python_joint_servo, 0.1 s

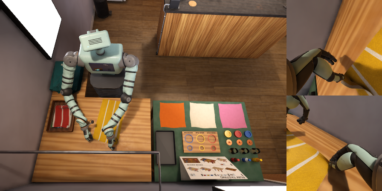R joints 37 26 -44 70 23 -34 70, 602 -114 20, 24 37 -90, 97 -4 24, 0, tips 13 38 102, 16 46 105, 4 43 103. L joints 63 6 -41 36 27 -67 50, 656 94 59, 3 32 -95, -99 13 1, 41, tips 13 -11 105, 18 -65 105, 3 -66 106. Torso joints 316. Base. Camera 758 288 1495, -37 4 -93, -1 100 4
right.servo_j([0.652, 0.462, -0.762, 1.222, 0.408, -0.602, 1.219])
right.gripper.move(0.000)
right.move_thumb(0.013, 0.038, 0.102)
right.move_index(0.016, 0.046, 0.105)
right.move_middle(0.004, 0.043, 0.103)
left.servo_j([1.094, 0.103, -0.718, 0.629, 0.480, -1.177, 0.873])
left.gripper.move(0.041)
left.move_thumb(0.013, -0.011, 0.105)
left.move_index(0.018, -0.065, 0.105)
left.move_middle(0.003, -0.066, 0.106)
torso.move(0.316)
base.move(0.000, 0.000, 0.000)

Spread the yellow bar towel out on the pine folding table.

right.move_thumb(0.015, 0.050, 0.096)
right.move_index(0.016, 0.035, 0.100)
right.move_middle(0.004, 0.042, 0.102)
left.servo_j([1.124, 0.058, -0.742, 0.478, 0.451, -1.047, 0.850])
left.gripper.move(0.035)
left.move_thumb(0.013, -0.013, 0.105)
left.move_index(0.018, -0.064, 0.105)
left.move_middle(0.003, -0.065, 0.106)
